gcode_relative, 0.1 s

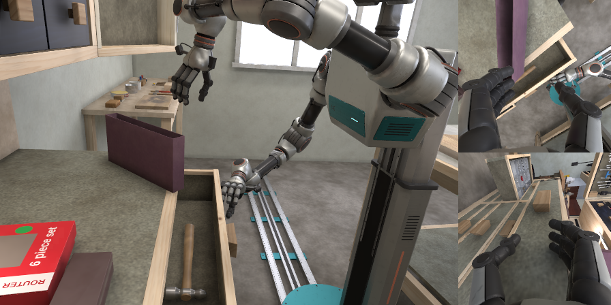R 467 -16 778, 29 93 -21, 5 20 98, 47, tips 0 -33 145, 23 32 146, 0 32 146, -23 32 146. L 603 -16 1155, 20 -6 -98, -68 -73 -9, 69, tips 0 44 145, 23 -42 146, 0 -43 147, -23 -43 147. Camera 585 941 1337, -10 -93 -35, -99 9 6

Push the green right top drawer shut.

T1 G91 G1 X21.7 Y-0.3 Z-0.2 A0.0 B0.0 C0.0 S47.6
T2 G91 G1 X0.0 Y0.0 Z0.0 A0.0 B0.0 C0.0 S69.9
